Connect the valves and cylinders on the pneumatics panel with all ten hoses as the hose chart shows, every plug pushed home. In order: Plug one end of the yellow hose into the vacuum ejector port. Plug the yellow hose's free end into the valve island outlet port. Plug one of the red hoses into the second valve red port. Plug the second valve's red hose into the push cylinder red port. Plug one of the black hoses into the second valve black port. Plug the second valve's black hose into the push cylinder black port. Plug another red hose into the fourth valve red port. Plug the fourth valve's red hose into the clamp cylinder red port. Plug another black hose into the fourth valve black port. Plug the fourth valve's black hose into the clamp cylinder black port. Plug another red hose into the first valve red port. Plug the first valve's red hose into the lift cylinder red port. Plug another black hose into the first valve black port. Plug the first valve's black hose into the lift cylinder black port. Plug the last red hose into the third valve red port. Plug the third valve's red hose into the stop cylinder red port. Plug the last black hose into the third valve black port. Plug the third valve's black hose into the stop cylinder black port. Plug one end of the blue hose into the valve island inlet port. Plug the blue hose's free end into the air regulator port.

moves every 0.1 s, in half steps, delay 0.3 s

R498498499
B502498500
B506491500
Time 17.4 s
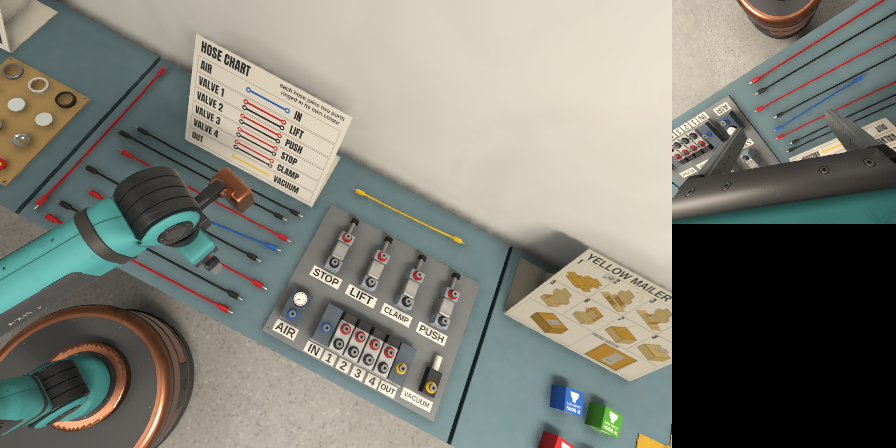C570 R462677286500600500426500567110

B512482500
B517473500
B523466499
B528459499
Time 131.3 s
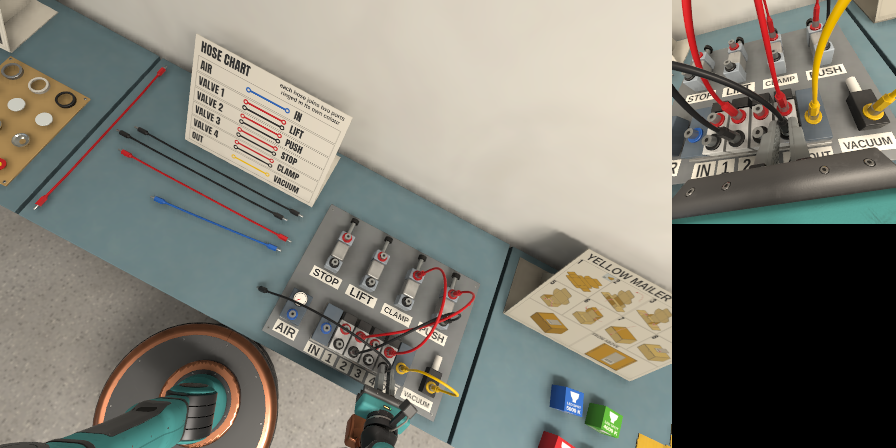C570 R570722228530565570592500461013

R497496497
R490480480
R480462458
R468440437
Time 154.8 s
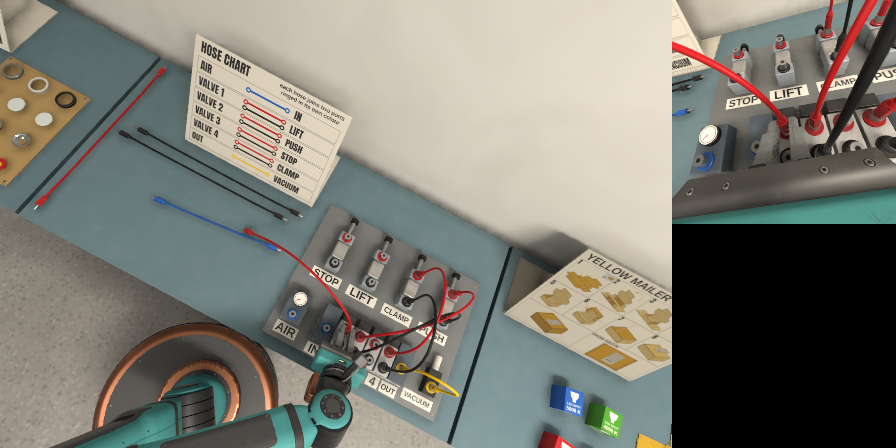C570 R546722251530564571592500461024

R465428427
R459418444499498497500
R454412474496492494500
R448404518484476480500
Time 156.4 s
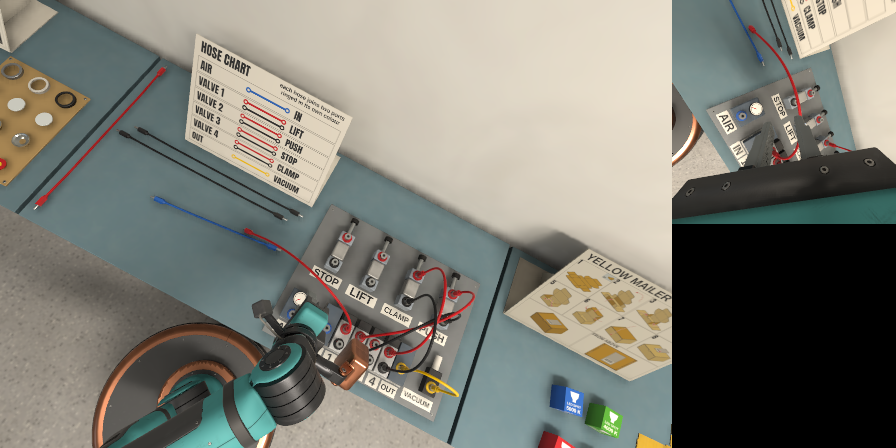C570 R515685265515583554541445573029

R440550567477388463500
R440550567479386468500
R438550566482386471500
R438550566485384474500
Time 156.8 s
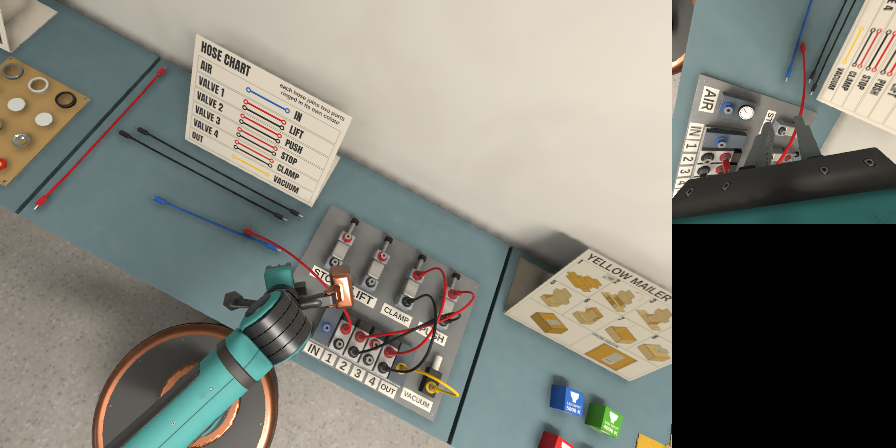C570 R505693278506590544468460586029

R438550566489384477500
R438550566489382482500
R437550563492382485500
R434554567496382488500
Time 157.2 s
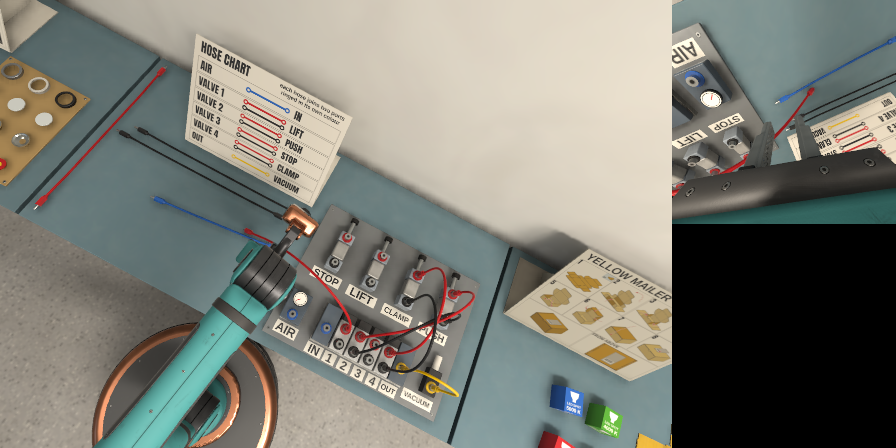C570 R492703292496595531407485535029

R433556568496384492503
R434562577497400497500
R442562580500420500500
R466552571502450501500
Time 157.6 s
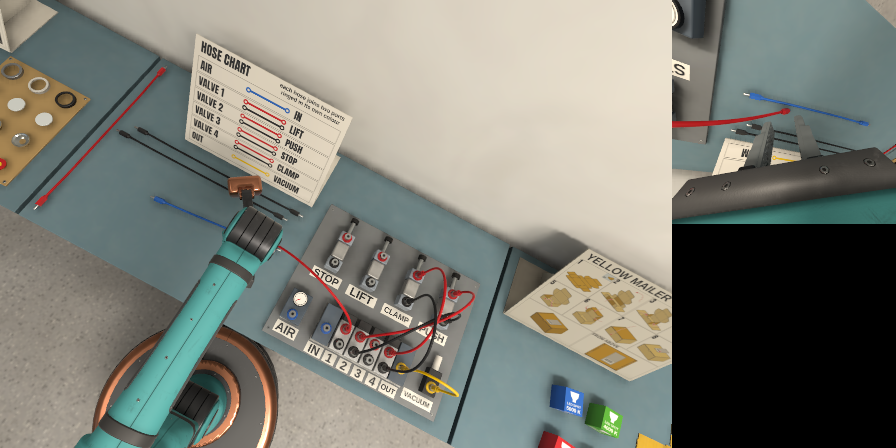C570 R480713304488597519408496461029

R491536554501474503500
R504518531
hold
hold
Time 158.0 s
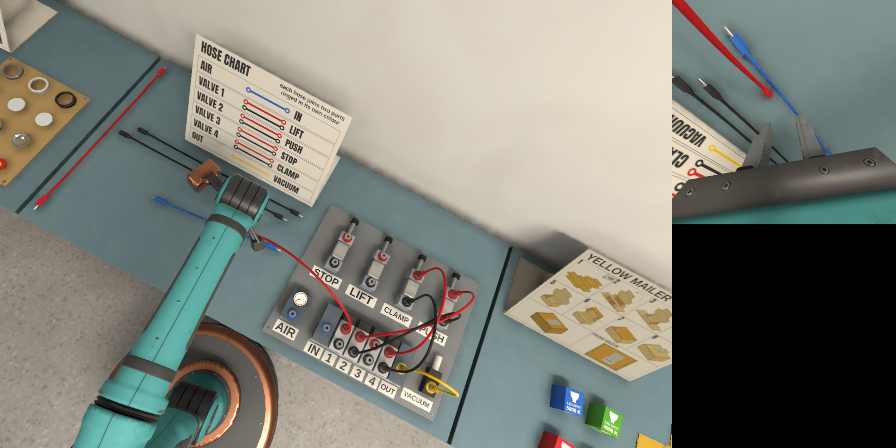C570 R472722316482598511434497425032

hold
R509510490
R519522481
R528534473
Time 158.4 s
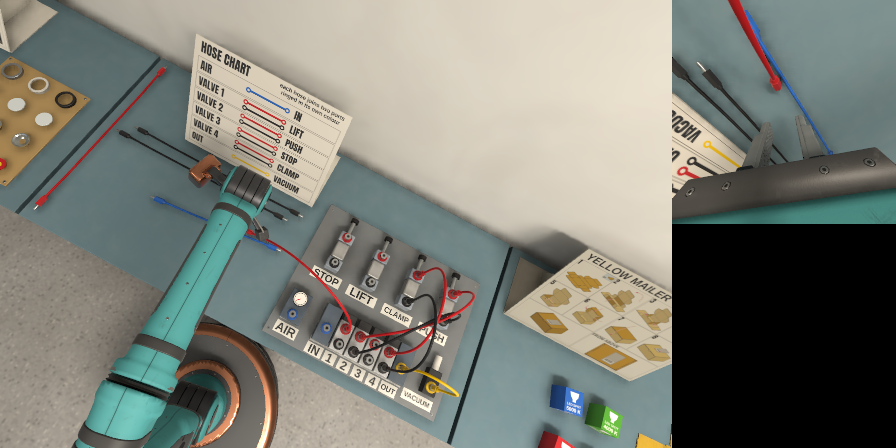C570 R472725321481598511437496423032

R530538472501502498500
R525540477
R519536481
R511530487
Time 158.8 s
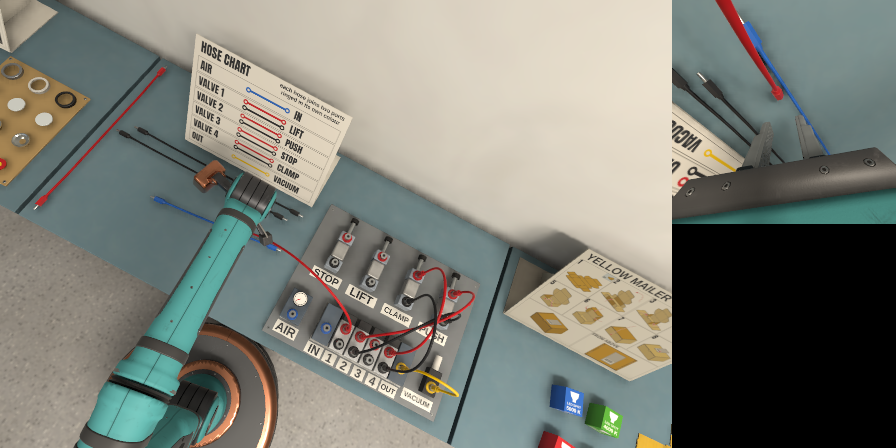C570 R476729318481597511437496423032

R505520491
R501510496
hold
R501500498
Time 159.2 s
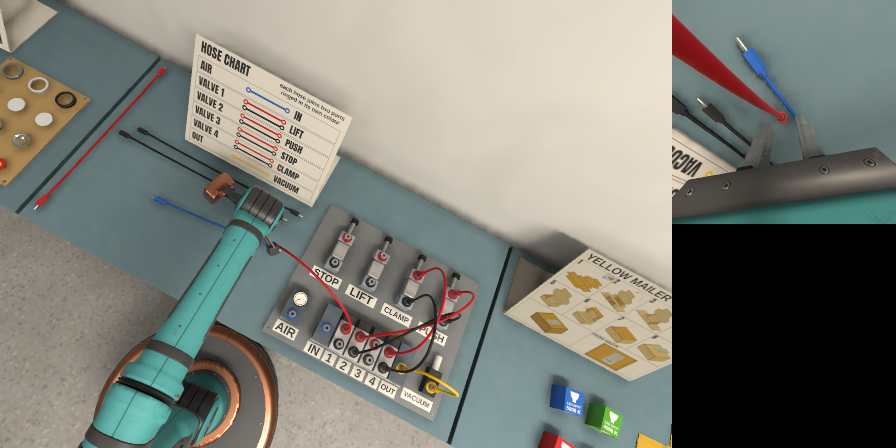C570 R479736315481598511436497423032

R501498498500500500467
hold
hold
R499498497
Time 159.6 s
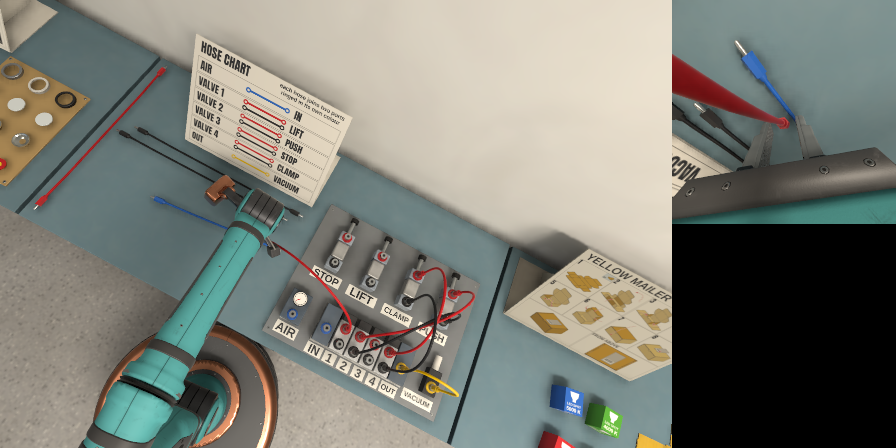C570 R479737314482598511436497423032

hold
hold
R501474496
R506448496
R520420492
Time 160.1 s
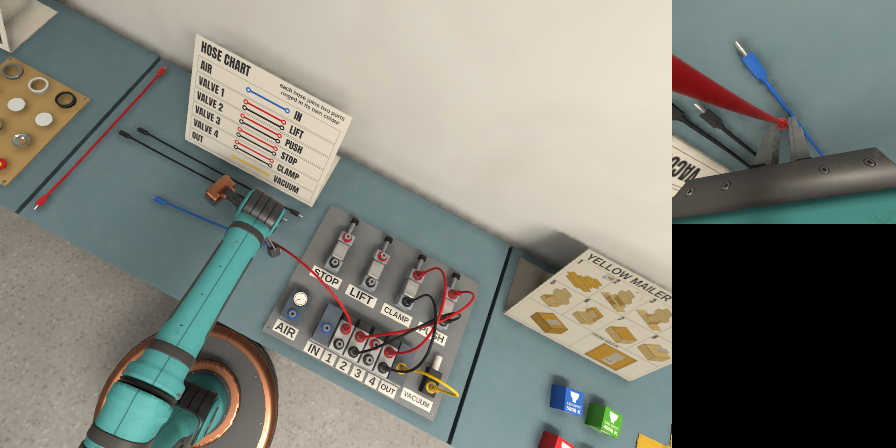C570 R479737314481598511436497423013

R539408485499500497500
R566412478495498490500
R590426471491494482500
R610442467486492472500
